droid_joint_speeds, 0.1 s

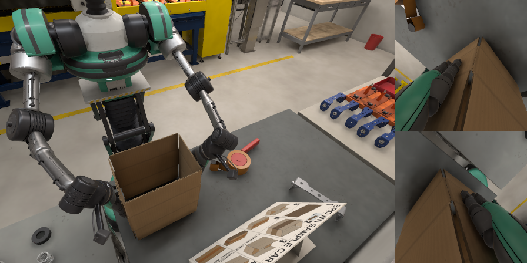R joints 55 18 -39 58 74 -105 122, 517 -66 189, -17 89 -42, -30 -45 -84, 29, tips 55 104 74, 26 143 97, 4 153 103, -18 143 99, -40 122 85. L joints 52 17 -35 60 71 -107 121, 514 68 185, -17 -90 -41, 31 -44 84, 30, tips 55 -104 74, 26 -144 96, 4 -154 101, -18 -145 97, -40 -124 84. Torso joints 409. Base. Camera 877 -98 796, -60 38 -70, 48 87 7

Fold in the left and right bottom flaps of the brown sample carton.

[0.00, 0.04, 0.02, 0.00, 0.01, -0.02, -0.03, 0.73, 0.000, 0.000, 0.000, 0.000, 0.000, 0.000, 0.000, 0.000, 0.000, 0.000, 0.000, 0.000, 0.000, 0.000, 0.000, 0.01, 0.04, 0.02, 0.01, 0.01, -0.03, -0.02, 0.70, 0.040, 0.019, -0.003, 0.000, 0.000, 0.000, 0.000, 0.000, 0.000, 0.000, 0.000, 0.000, 0.000, 0.000, 0.000, 0.000, 0.000, 0.000, 0.00]
